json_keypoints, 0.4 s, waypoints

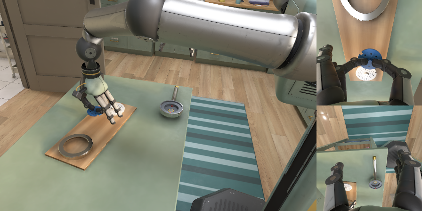R 516 -290 976, -1 0 -100, -98 -19 1, 126, tips 0 -75 145, 23 74 147, 0 74 147, -23 74 147. L 669 160 866, 0 1 -100, 100 -6 0, 7, tips 0 15 128, 23 -89 139, 0 -10 130, -23 -89 140. Base. Camera 243 717 1364, 27 -78 -56, -93 -36 6
{"right": {"points": [516.5, -289.5, 1095.9, 587.3, -276.1, 975.3, 443.9, -304.0, 976.5], "thumb": [0.0, -75.3, 145.1], "index": [23.0, 73.7, 146.7], "middle": [0.0, 73.6, 146.7], "ring": [-23.0, 73.6, 146.7]}, "left": {"points": [668.9, 159.2, 985.5, 682.3, 159.2, 865.5, 655.0, 160.8, 865.6], "thumb": [0.0, 14.7, 128.0], "index": [23.0, -88.7, 139.5], "middle": [0.0, -10.4, 130.2], "ring": [-23.0, -88.9, 139.8]}, "base": [0.0, 0.0, 0.000]}

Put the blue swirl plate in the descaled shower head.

{"right": {"points": [516.6, -289.7, 1095.8, 587.4, -276.2, 975.2, 444.0, -304.1, 976.4], "index": [23.0, 73.6, 146.8]}, "left": {"points": [609.9, 109.9, 994.6, 618.0, 116.1, 874.6, 601.3, 105.2, 874.6], "thumb": [0.0, 0.0, 118.6], "index": [23.0, -80.1, 144.4], "middle": [0.0, 15.3, 110.5], "ring": [-23.0, -80.4, 143.7]}, "base": [-0.3, 0.2, 0.000]}
